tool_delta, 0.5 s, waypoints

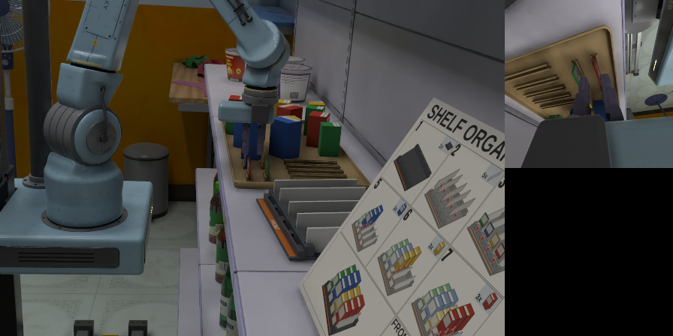R 30 345 1173, 0 100 0, -100 0 -1, 16. Base. Camera 413, 2 31 95, 100 -6 0

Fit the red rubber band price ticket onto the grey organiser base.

R493508501500500490500 B500500500
